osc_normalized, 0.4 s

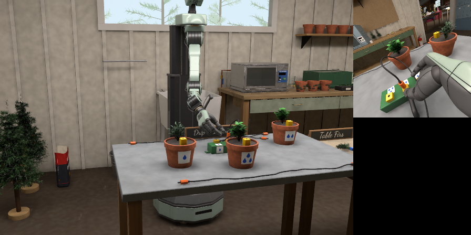R 823 -177 99, 54 59 -61, 72 -70 -4, 27, tips 19 24 149, 19 88 150, 8 53 89, -13 48 79. Base. Camera 2306 -1011 543, -91 36 -21, 36 93 0

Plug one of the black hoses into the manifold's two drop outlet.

[-0.075, -0.071, 0.037, 0.000, 0.000, 0.000, 0.52, 0.000, 0.000, 0.000, 0.000, 0.000, 0.000, 0.000, 0.000, 0.000, 0.000, 0.000, 0.000, 0.000, 0.000, 0.000]
